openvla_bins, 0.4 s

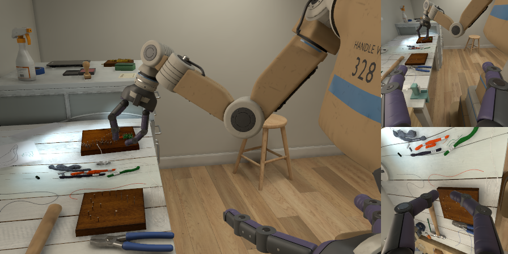R -180 29 900, -42 89 20, 91 41 7, 18, tips 0 -17 146, 0 17 146. L 117 88 356, -17 -15 97, 98 -7 16, 126, tips 0 75 146, 0 -74 147. Camera 1210, 0 -95 -32

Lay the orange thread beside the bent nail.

133 155 121 167 89 96 37 128 128 128 128 128 128 128 128 128 128 128 128 255 128 128 128 128 128 128
